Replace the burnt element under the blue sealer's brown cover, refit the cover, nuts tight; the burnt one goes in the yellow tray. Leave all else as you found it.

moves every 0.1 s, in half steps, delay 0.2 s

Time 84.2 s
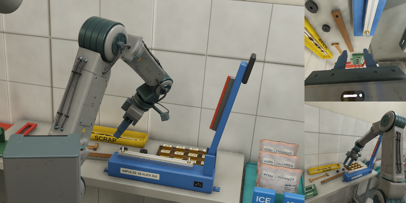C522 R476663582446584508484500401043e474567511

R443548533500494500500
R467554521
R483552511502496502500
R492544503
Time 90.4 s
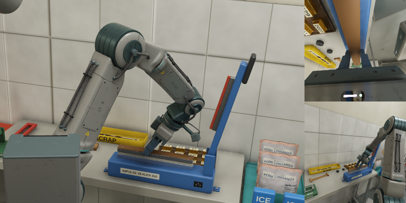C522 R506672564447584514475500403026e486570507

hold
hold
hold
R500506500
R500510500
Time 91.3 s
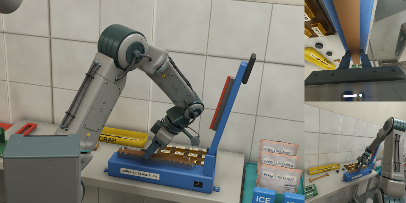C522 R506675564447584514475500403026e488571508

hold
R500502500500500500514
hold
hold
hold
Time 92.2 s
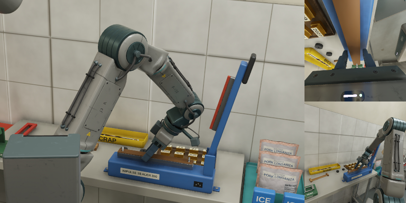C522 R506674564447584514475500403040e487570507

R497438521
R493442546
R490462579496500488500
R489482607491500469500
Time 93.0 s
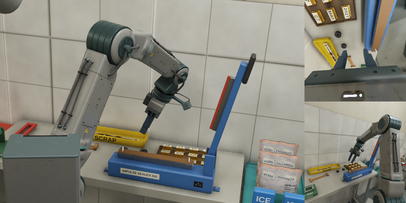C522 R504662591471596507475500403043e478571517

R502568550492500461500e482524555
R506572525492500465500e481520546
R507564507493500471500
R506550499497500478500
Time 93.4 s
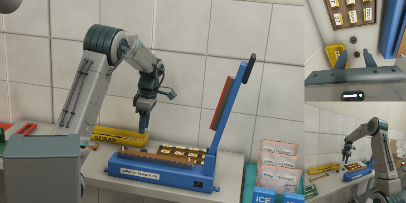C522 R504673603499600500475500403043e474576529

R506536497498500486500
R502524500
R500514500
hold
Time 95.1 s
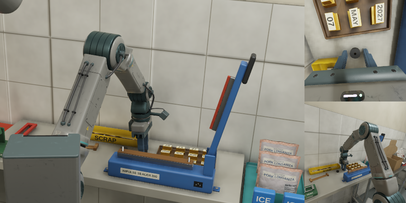C522 R505693603510599498475500403043e474582538

R500500500500500500460
R500500500500500500460
R500500498500500500490
R500500498500500500490
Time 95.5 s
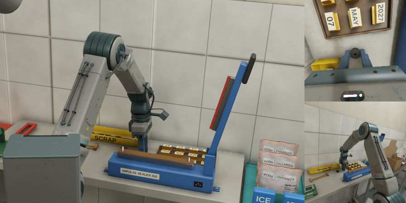C522 R505693603510599498475500403026e474582538

R500500500500500500490
hold
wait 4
R500490500
R500478500
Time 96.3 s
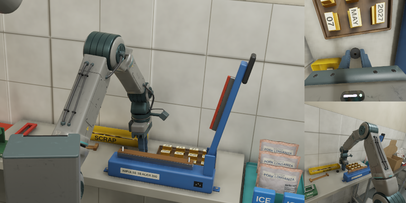C522 R505693603510599498475500403026e474582538

R500458500
R500438500
R500414500
R502396498
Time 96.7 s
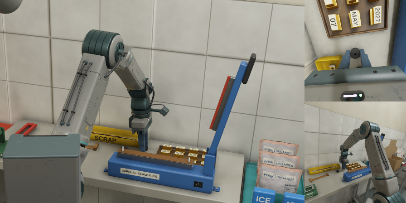C522 R505686603510599498475500403026e472579535

R510392486
R520400473
R539422449
R554444429
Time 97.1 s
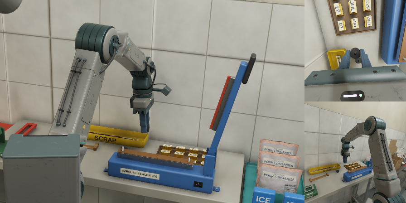C522 R506665600510599498475500403026e469573526

R568466408498502500500e510474438
R577478399
R580486394
R577488397
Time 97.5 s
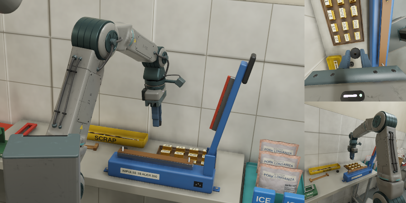C522 R519656584510599497475500403026e471567514

R570490404
R563492415
R550496433
R540500447
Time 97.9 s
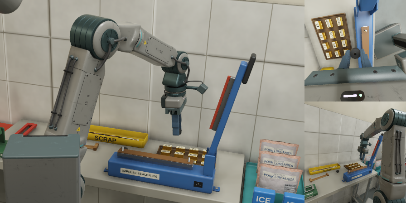C522 R534654564510599497475500403026e471565506

R529510463
R520516475
R510516486
R503512495
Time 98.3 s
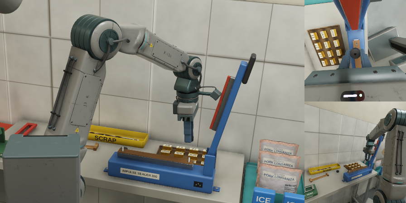C522 R540656556510599497475500403026e472564504

R500506500
hold
hold
R498510500
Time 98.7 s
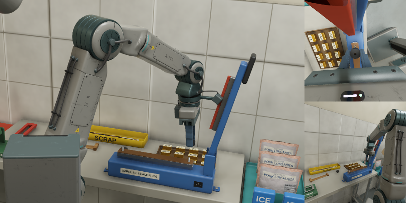C522 R540658555510599497475500403026e473564504

R498522500
R500534500
R500536500
R500534500
R500526500
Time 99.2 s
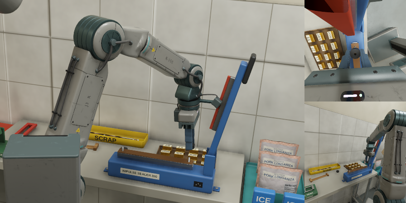C522 R540662555510599497475500403026e474565505

R500518500
R500512500
R500510500
R500508500
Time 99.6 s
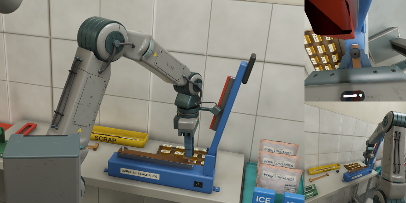C522 R540667555510599497475500403026e476566507

R500508500
R500506500
R500504500
R500502500
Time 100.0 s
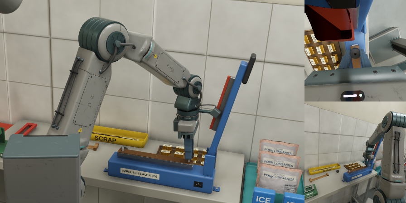C522 R540669555510599497474500403026e476566507

hold
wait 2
R500504500
R500508500
R500512500
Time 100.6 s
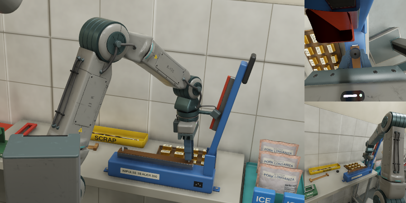C522 R540669555510599497474500403026e476566508

R500510500
R498508500
R498506500500506500500
R498506500504538499500
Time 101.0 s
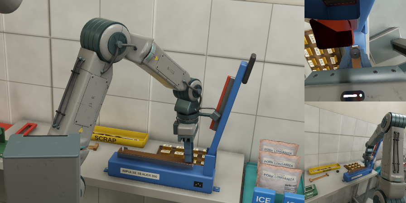C522 R540671555510599497474500403026e477567508

R498506500508576497500
R498506500512598496500
R498506500514604496500e493500505
R498506500514604496500
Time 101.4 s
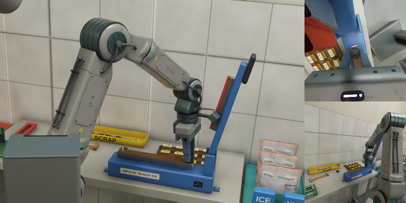C522 R540671555510599496444502417026e476567510

R498504500513604494500
R498504500513604494500
R498504500513602494500
R498504500511588494500
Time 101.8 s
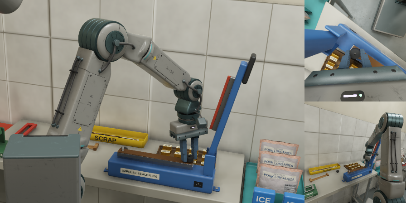C522 R540671555509600496404508474026e474567512

R498504500507568495510
R498504500503540495500
hold
R500500500502504498500
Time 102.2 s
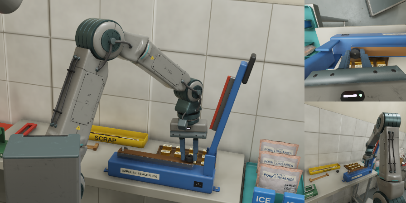C522 R540672555509600497405509528036e473568514

R500500498500492500500
R500500500496454501500
R500498500492412501500
R500498500488386504500
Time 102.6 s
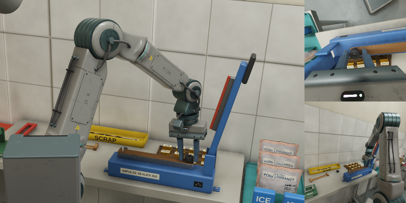C522 R540672555510599497404510527036e472567514

R500498498486380504500e517498481
R502500500486380504500
R502498500488380504500
R500500500488380504500
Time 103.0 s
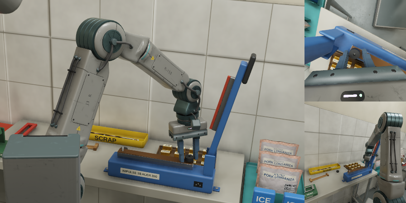C522 R540672555510599497412507452036e475567510

R498500500488380504500
R500500500488380504500
R500498500488380504500
R500498500488380504500
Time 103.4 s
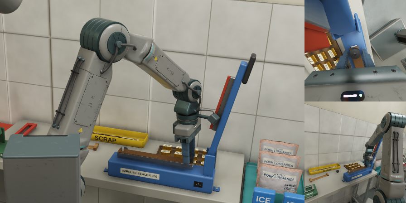C522 R540672555510599497476500403036e477567508

R500498500486380502500
R500500500486380502500e514502484
R500500500488384504500
R502500500490404504500
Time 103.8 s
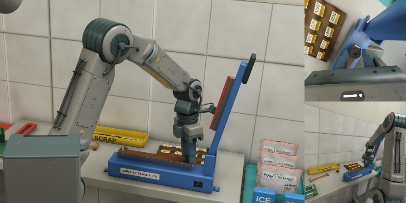C522 R540671555510599497556492418036e479567505

R500498500492428501464
R498500500496460501500
hold
R500500500
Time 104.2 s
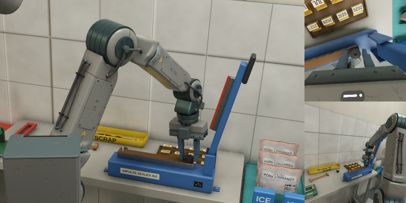C522 R540671555510599497593489466036e481567503

R500500502500500500500
hold
R498500502500508500500
R498500502504546499500
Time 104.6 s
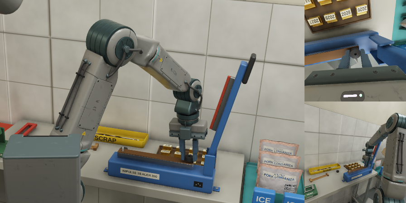C522 R540671555510599498594490468027e481567503

R498500502510590496500
R498500502512614496500
R500500500514620496500
R500500500514620496500
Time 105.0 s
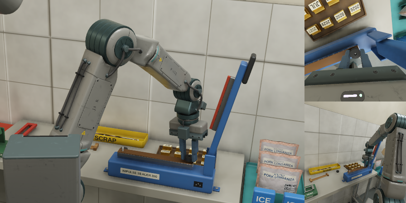C522 R540671555510599497574490434027e479567505

R500500500514620496500
R500500500514620496500
R500500500514622496500e493498507
R500500500515622496500
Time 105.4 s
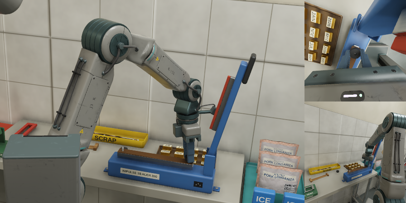C522 R540671555510599497501497400026e477567508

R500500500515620496500
R500498500515620496500
R500498500515620494500
R498498500517620491500
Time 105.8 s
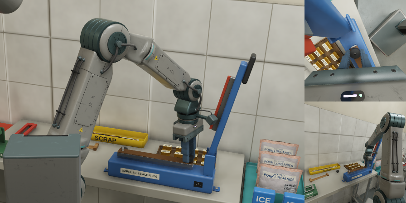C522 R540672555509599495427503432026e476567511

R498498498515618490500
R498498498511598492500
R498498498507572495510
R498498498505540495500
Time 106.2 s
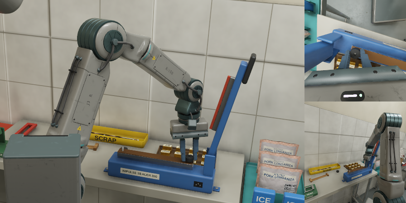C522 R541672555509600497401509508026e473568513

hold
hold
R502502500498492500500
R500500500494454501500
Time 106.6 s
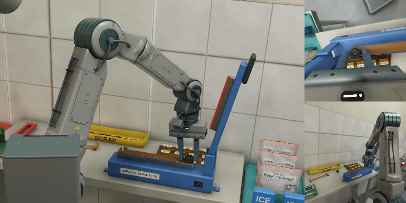C522 R540671555510599498406510532036e472567514

R500500500490410502500
R500500500488384504500e515498479
R500500500488380504500
R502500500488380504500
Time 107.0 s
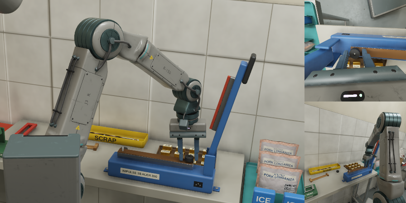C522 R540671555510599497401510492036e474567512

R500500500488380504500
R500500500488380504500
R500500500488380504500
R500498500488380504500
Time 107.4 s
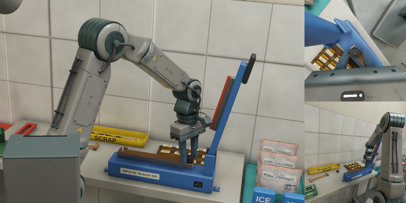C522 R540672555510599497439504421036e476567509

R500500500486380502500
R500500500486380502500
R500500500486380504500e516500483
R500500500488380504500
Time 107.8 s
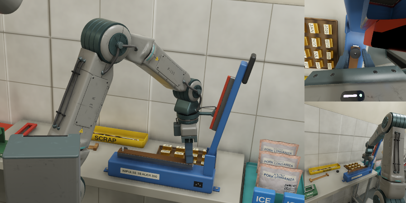C522 R540672555510599497518495402036e478567507

R502500498488384504500
R498500500490404504500
R500500500492428501464
R500500500496460501500
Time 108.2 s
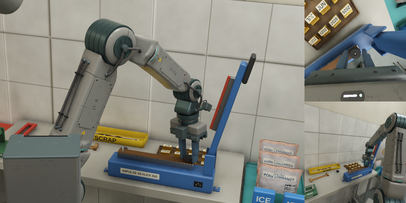C522 R540671555510599497584490446036e481567504

hold
hold
hold
hold
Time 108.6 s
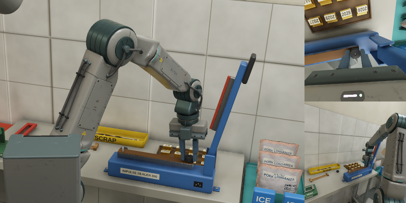C522 R540672555510599498594490468027e481567503

R498500500504546499500
R498500500508592497500
R498500500512620496500
R498500500514620496500
R498500500514620498500
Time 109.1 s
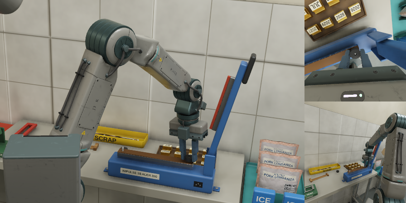C522 R540672555510599497575490434027e479567505

R500500500514620498500
R500500500514622496500e493500509
R500500500514620496500
R500500500514620496500
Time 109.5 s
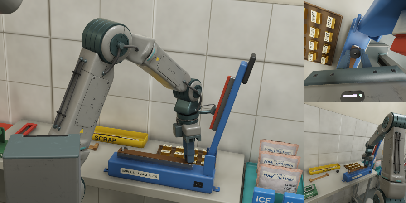C522 R540671555510599497501497400026e477567508

R500500500515620496500
R500500500515620494500
R500500500515622494500
R500500500515622492500
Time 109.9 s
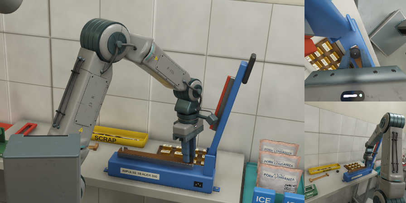C522 R540672555509600496427504432026e476567511

R498500500515616492500
R498498498511596492500e488498502
R498498498507572495510
R498498498505540495500
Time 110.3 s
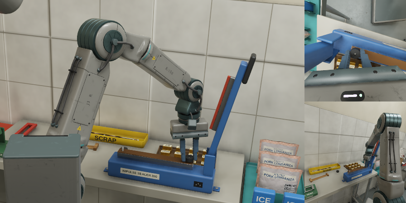C522 R540672555509600497401509507026e473568513

R498498498503516495500
hold
hold
hold
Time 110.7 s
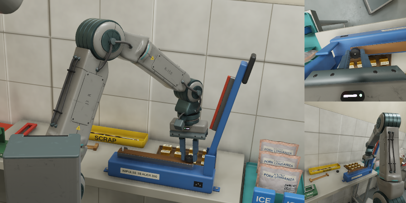C522 R541672555509600498406509532029e473567513

R502502500498492498500
R502502500494454501500
R500500500490412504500
R500498500488388504500
